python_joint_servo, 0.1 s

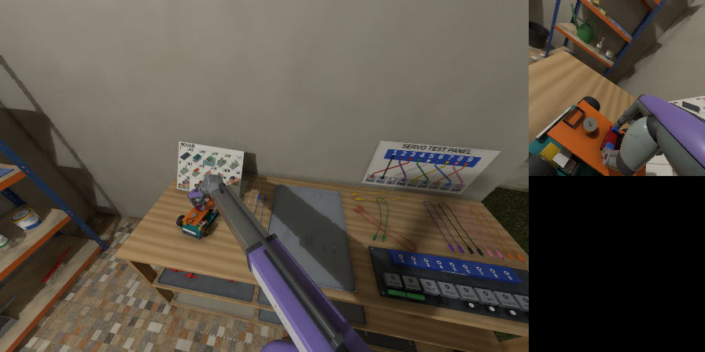R joints -42 84 272 26 -53 -44, 621 623 921, 1 4 -100, 24 97 4, 16, tips 16 20 122, 15 69 123, 7 33 70, -8 29 64, -17 31 56. Torso joints 691. Base. Camera 40 187 1679, 75 13 -65, 17 -99 0
arm.servo_j([-0.733, 1.474, 0.272, 0.461, -0.929, -0.775])
arm.gripper.move(0.016)
arm.move_thumb(0.016, 0.020, 0.122)
arm.move_index(0.015, 0.069, 0.123)
arm.move_middle(0.007, 0.033, 0.070)
arm.move_ring(-0.008, 0.029, 0.064)
arm.move_little(-0.017, 0.031, 0.056)
torso.move(0.691)
base.move(0.000, 0.000, 0.000)

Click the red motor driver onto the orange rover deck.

arm.servo_j([-0.733, 1.470, 0.272, 0.463, -0.926, -0.779])
arm.gripper.move(0.001)
arm.move_thumb(0.017, 0.038, 0.118)
arm.move_index(0.017, 0.051, 0.119)
arm.move_ring(-0.008, 0.029, 0.062)
arm.move_little(-0.017, 0.031, 0.057)
